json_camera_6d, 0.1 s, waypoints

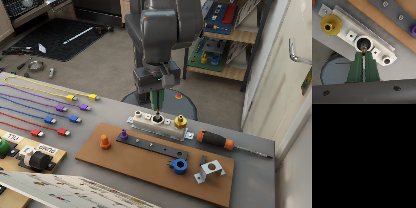R 3 3 651, 0 74 67, -93 24 -27, 4. Camera 527, 0 -74 -67
{"arm": {"position": [0.003, 0.003, 0.651], "rotation": [0.359, 0.629, -0.690, -0.933, 0.242, -0.266], "gripper": 0.004}}

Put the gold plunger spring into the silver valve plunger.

{"arm": {"position": [0.003, 0.004, 0.652], "rotation": [0.359, 0.628, -0.690, -0.933, 0.242, -0.266], "gripper": 0.000}}
